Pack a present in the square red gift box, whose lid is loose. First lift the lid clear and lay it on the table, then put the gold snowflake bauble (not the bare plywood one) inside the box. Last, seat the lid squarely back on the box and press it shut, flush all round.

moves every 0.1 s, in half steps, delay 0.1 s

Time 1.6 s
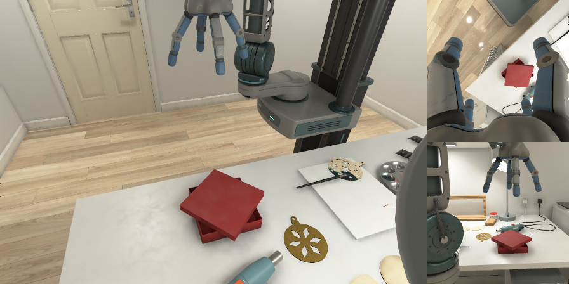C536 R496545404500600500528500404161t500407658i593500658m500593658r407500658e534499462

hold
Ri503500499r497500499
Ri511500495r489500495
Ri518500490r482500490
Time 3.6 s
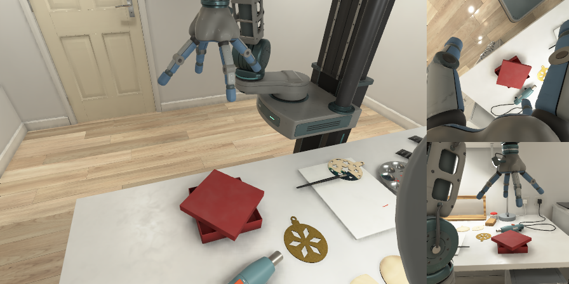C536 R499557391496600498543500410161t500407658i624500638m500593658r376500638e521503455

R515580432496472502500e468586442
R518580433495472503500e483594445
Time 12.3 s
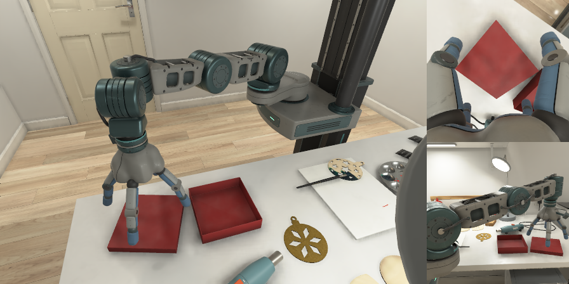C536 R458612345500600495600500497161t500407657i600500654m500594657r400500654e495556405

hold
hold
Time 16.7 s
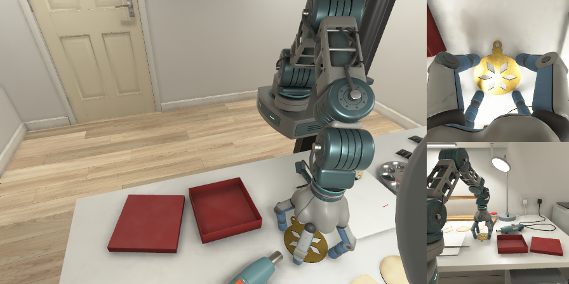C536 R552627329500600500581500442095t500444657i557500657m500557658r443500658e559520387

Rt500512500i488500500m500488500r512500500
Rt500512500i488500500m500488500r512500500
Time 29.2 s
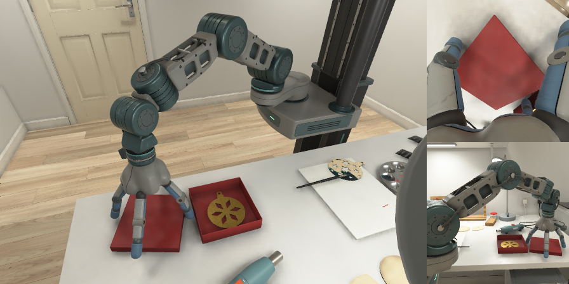C536 R459625345500599486600500498161t500407658i624500638m500593658r376500638e504534405

hold
hold
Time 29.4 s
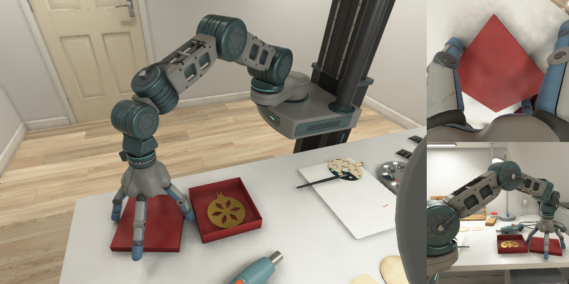C536 R459626345500599486600500498161t500407658i624500638m500593658r376500638e504535405

Rt500502500m500498500
Rt500512500m500488500
hold
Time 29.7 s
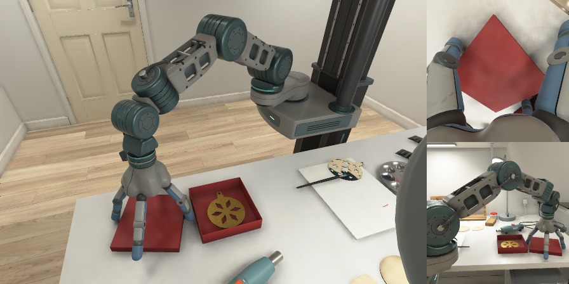C536 R459626345500599486600500498161t500408658i624500638m500593658r376500638e504535405

Rt500510499m500489499
Rt500500501m500498502
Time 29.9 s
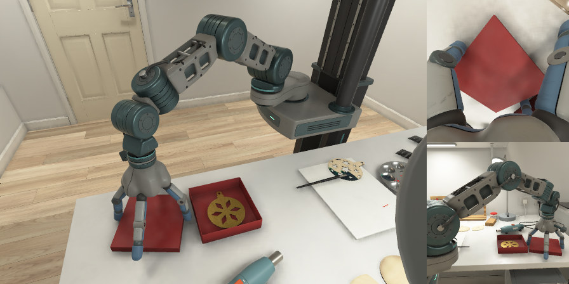C536 R459626345500599486600500498152t500416657i624500638m500586657r376500638e504535405

Rt500502502i495500504m500492504r503500502
Rt500504502i493500506m500490504r507500506
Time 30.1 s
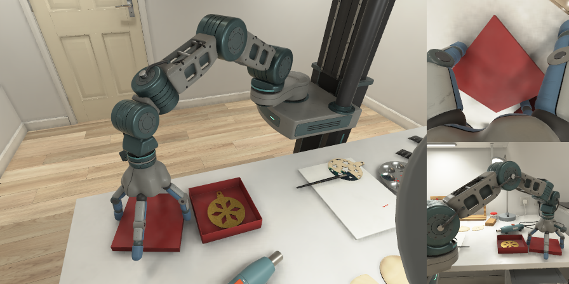C536 R459626345500599486600500498152t500416657i624500638m500587656r376500638e504535405

Rt500507502i493500506m500489503
Ri493500505m500491502r507500505
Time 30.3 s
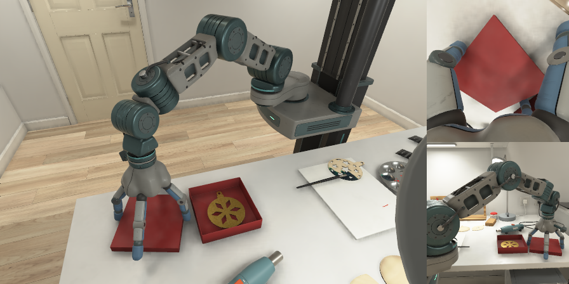C536 R459626345500599486600500498152t500415658i620500641m500585658r379500641e504535405

Ri493500505r507500505
Rt500506501i493500505r507500505
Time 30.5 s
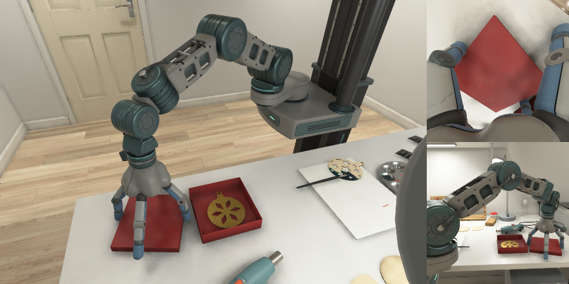C536 R459626345500599486600500498151t500416658i615500645m500585658r384500645e504535405

Ri493500505m500490502r507500505
R500492500i493500505r507500505
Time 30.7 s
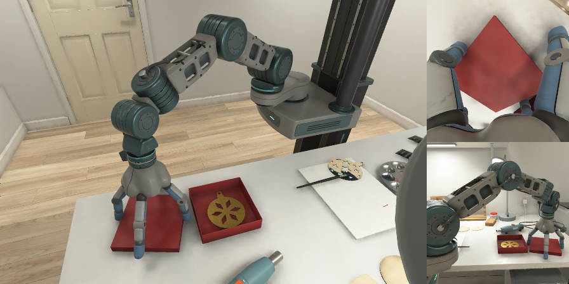C536 R459626345500599486600500498150t500416658i612500647m500585658r387500647e504535405

R500468500i493500504r507500504
R502444499i493500504m500491502r507500504
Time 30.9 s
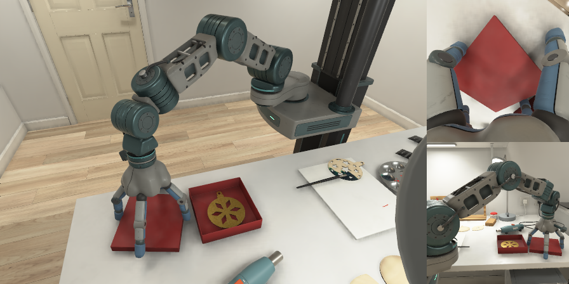C536 R459625345500599486600500498150t500416658i609500650m500585658r391500650e504535405

R505432502i494500503r507500504
R518438504500498500500i494500503r507500503
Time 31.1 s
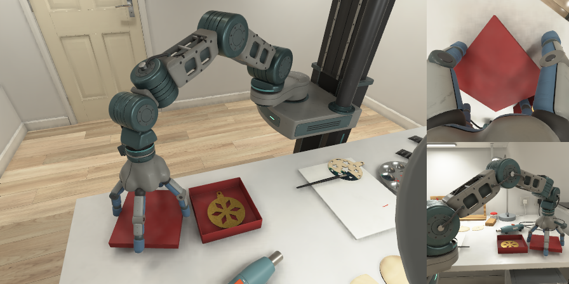C536 R459620345500599486600500498150t500416658i604500652m500585658r396500652e505533406

R544462510498492501500
R569486514498486501500
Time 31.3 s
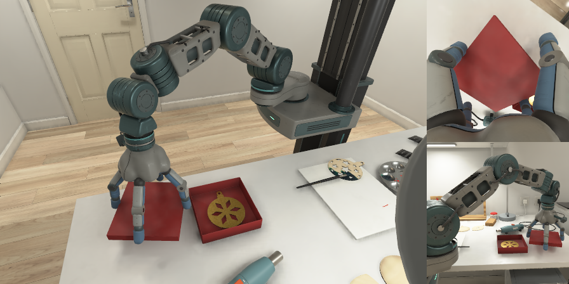C536 R461613345499599486600500498150t500416658i601500654m500585658r400500655e507529407

R591500521498482501500
R604504523496478502500
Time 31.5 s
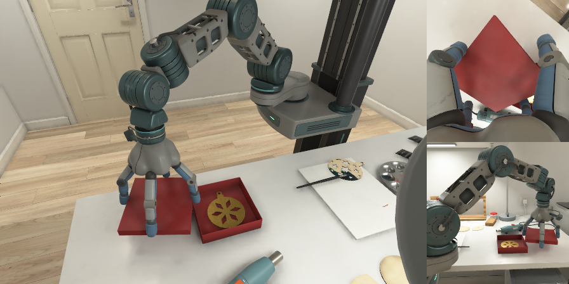C536 R468611347500599485600501503150t500416658i599500655m500585658r402500655e511523409

R611506523496476502500
R607506523496478502500
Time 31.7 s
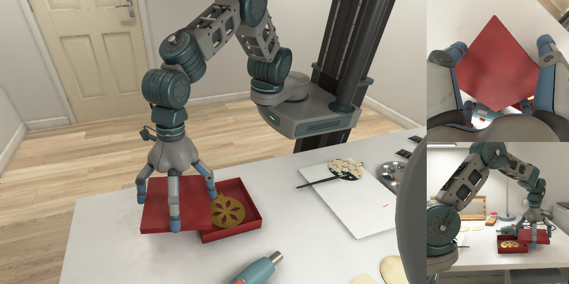C536 R479611349500599483599502511150t500416658i599500655m500585658r403500655e517516413

R596506520498482501500
R579504518498484501500e544474514
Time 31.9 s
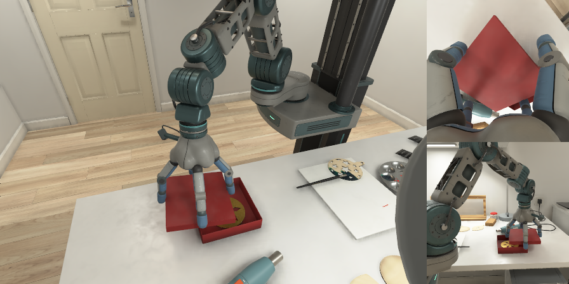C536 R490612351500598482598504519150t500416658i599500655m500585658r403500655e523511416

R558504514500488500500
R539504508500492500500
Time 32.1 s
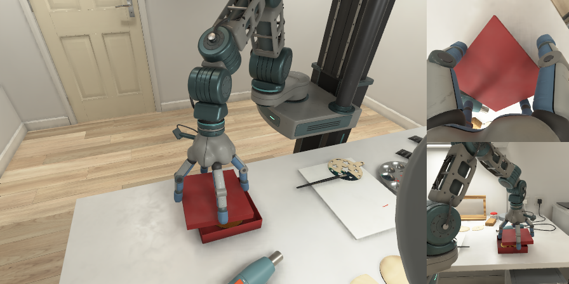C536 R499613353500598481597505525150t500416658i599500655m500585658r403500655e528508418

R518502504
hold
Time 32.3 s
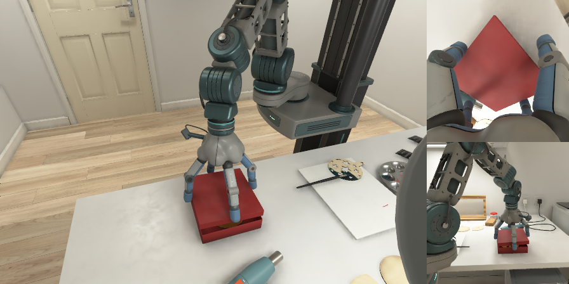C536 R503613354501598481596505528150t500416658i599500655m500585658r403500655e531507418

hold
hold
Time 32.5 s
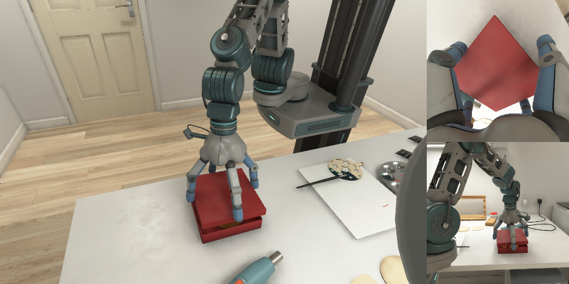C536 R504613354501598481596505528150t500416658i599500655m500585658r403500655e531507418

R498506501499498498500
R498514501498498496500
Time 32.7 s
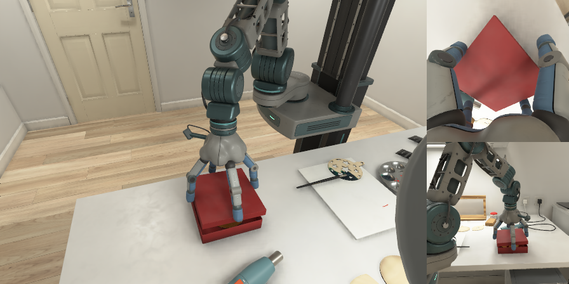C536 R504613354501598481596505528150t500416658i599500655m500585658r403500655e531507418

R498516501
R498510501
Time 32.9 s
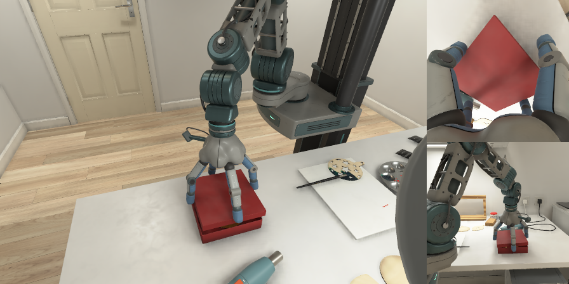C536 R504615354502598480596503529150t500416658i599500655m500585658r403500655e530507418

R497504499
R493502499
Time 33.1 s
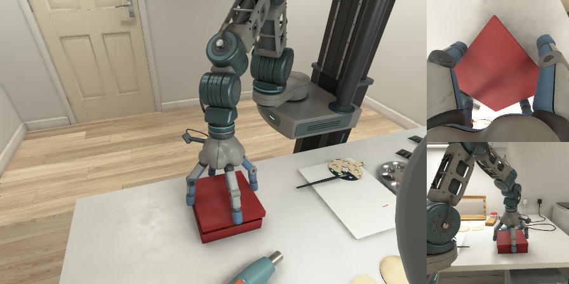C536 R504616354503598480596503529151t500416658i599500655m500585658r403500655e529508417

R494500497
R498500496
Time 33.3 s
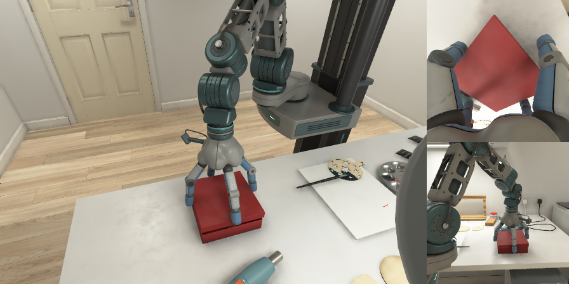C536 R503616354503598480596503529151t500416658i599500655m500586658r403500655e529508417

R502500495
R501500493
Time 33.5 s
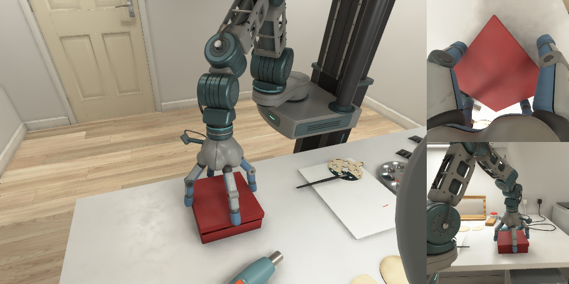C536 R503616354503598480596503529151t500416658i599500655m500586658r403500655e529508417

R499502494501500497500
R498506496504500495500
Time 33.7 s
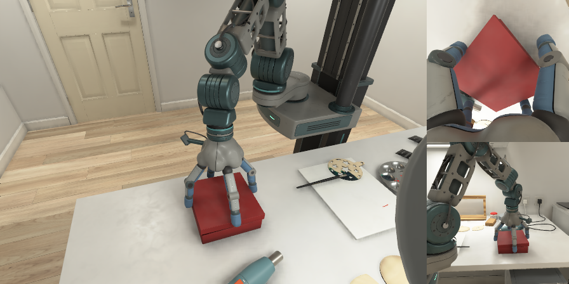C536 R503616353503598480596503529151t500416658i599500655m500586658r403500655e528509416

R496508497506500494500
R499508498504500495500
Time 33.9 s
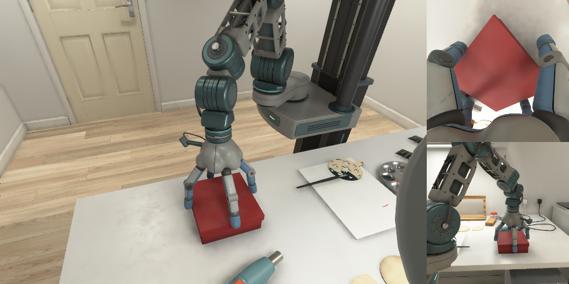C536 R503617353505598483596500529151t500416658i599500655m500586658r403500655e527510414

R499508498504500498500
R500508500502500499500
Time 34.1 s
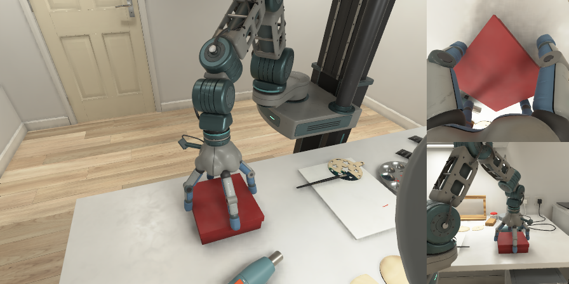C536 R503618353506598484596499529151t500416658i599500655m500586658r403500655e527510414

R500510500
R500514500
